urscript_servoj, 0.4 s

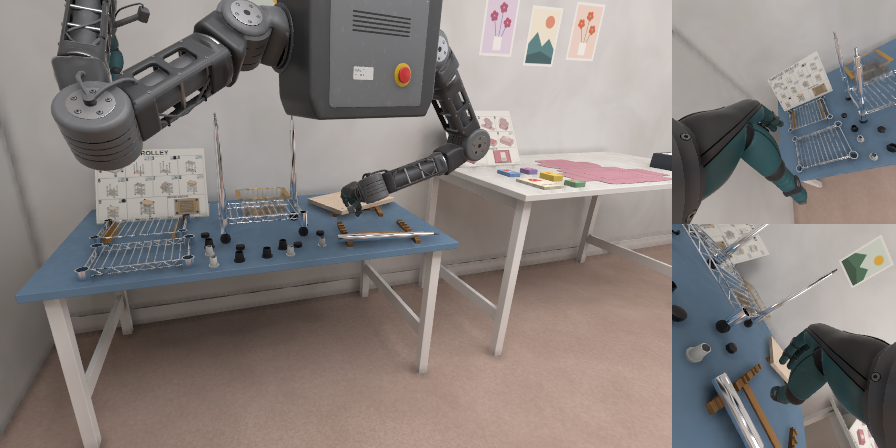R joints -4 46 -80 122 -62 -94 81, 252 -191 139, 42 -42 -81, 90 8 43, 38, tips 15 20 124, 21 73 125, 4 73 125, -12 74 121. L joints -39 49 76 142 81 -94 11, 295 458 500, 0 0 -100, -100 0 0, 96, tips 15 12 123, 21 -106 124, 4 -106 125, -13 -107 122. Torso joints 365. Base. Camera -744 535 529, 78 -52 -34, -55 -84 2
servoj([-0.0693, 0.8094, -1.3980, 2.1342, -1.0874, -1.6391, 1.4127]) # right
rq_move(154) # right
set_thumb([0.015, 0.020, 0.124]) # right
set_index([0.021, 0.073, 0.125]) # right
set_middle([0.004, 0.073, 0.125]) # right
set_ring([-0.012, 0.074, 0.121]) # right
servoj([-0.6882, 0.8519, 1.3193, 2.4729, 1.4193, -1.6476, 0.1966]) # left
rq_move(0) # left
set_thumb([0.015, 0.012, 0.123]) # left
set_index([0.021, -0.106, 0.124]) # left
set_middle([0.004, -0.106, 0.125]) # left
set_ring([-0.013, -0.107, 0.122]) # left
set_torso([0.365])
set_base([0.000, 0.000, 0.0000])

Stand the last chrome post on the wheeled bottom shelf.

servoj([-0.2197, 1.1379, -1.2670, 2.2453, -0.8398, -1.4897, 2.0052]) # right
rq_move(152) # right
set_index([0.021, 0.074, 0.125]) # right
servoj([-0.6885, 0.8525, 1.3194, 2.4723, 1.4180, -1.6477, 0.1956]) # left
